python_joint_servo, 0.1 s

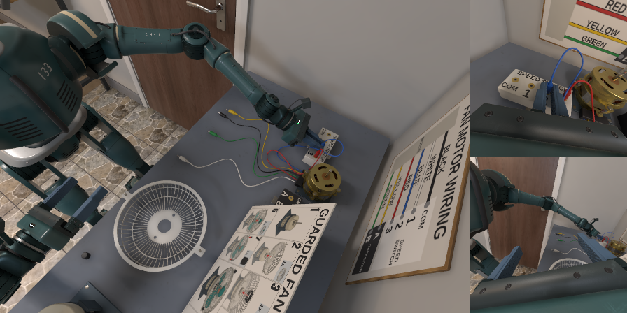R joints 25 19 2 119 -70 90 -61, 364 -92 186, -10 99 -7, 90 12 41, 110. L joints 88 43 -107 57 -144 20 71, 765 403 52, 91 11 -41, 13 -99 2, 10. Torso joints 274. Base. Camera 738 -115 687, -24 46 -86, 85 52 4
right.servo_j([0.438, 0.324, 0.042, 2.079, -1.225, 1.568, -1.071])
right.gripper.move(0.110)
left.servo_j([1.536, 0.750, -1.859, 0.994, -2.512, 0.356, 1.239])
left.gripper.move(0.010)
torso.move(0.274)
base.move(0.000, 0.000, 0.000)

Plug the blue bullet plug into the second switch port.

left.servo_j([1.537, 0.753, -1.858, 1.001, -2.514, 0.360, 1.240])
left.gripper.move(0.025)
